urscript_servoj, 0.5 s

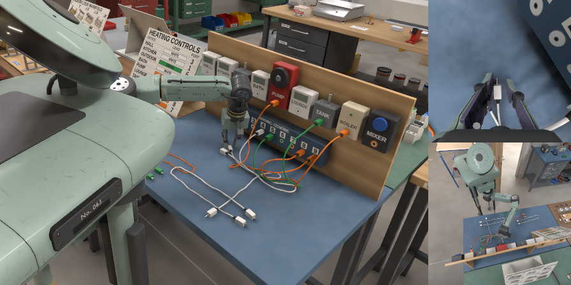R joints -40 108 87 98 -93 -91 -94, 780 -59 874, 21 15 -97, 59 -81 0, 24. Torso joints 571. Base. Camera -258 -466 1558, 78 35 -52, 44 -90 5
servoj([-0.6968, 1.8785, 1.5257, 1.7084, -1.6204, -1.5922, -1.6463])
rq_move(204)
set_torso([0.571])
set_base([0.000, 0.000, 0.0000])

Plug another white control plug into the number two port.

servoj([-0.6949, 1.8783, 1.5211, 1.7362, -1.6221, -1.5964, -1.6753])
set_base([0.000, 0.000, -0.0002])
